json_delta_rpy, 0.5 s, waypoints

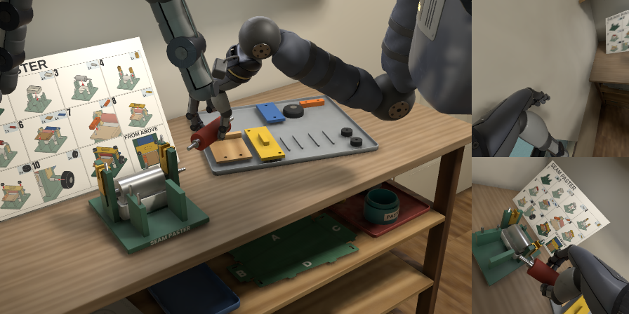R 461 -208 148, 0 0 -100, 91 -42 0, 30, tips 15 25 124, 23 70 125, 6 70 125, -10 43 56, -22 42 51. L 397 465 514, 0 0 -100, -100 0 0, 96, tips 15 12 123, 21 -106 124, 4 -106 125, -13 -107 122, -28 -104 102. Base. Camera 282 738 619, 12 -87 -48, -99 -12 -4

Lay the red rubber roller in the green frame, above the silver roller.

{"right": {"position": {"x": 115.5, "y": 56.6, "z": 29.7}, "rotation": {"roll": -0.2, "pitch": -0.1, "yaw": -20.7}, "grip": 0.16, "thumb": {"thumb_x": 2.1, "thumb_y": 25.5, "thumb_z": -7.7}, "index": {"index_x": -1.6, "index_y": -12.7, "index_z": -3.1}, "middle": {"middle_x": -0.7, "middle_y": -12.6, "middle_z": -4.0}, "ring": {"ring_x": -0.5, "ring_y": -0.5, "ring_z": 0.6}, "little": {"little_x": 0.3, "little_y": 0.0, "little_z": -0.1}}, "left": {"position": {"x": 0.0, "y": -0.9, "z": 0.2}}, "base": {"forward": -0.3, "left": 0.0, "turn_left": 0.0}}
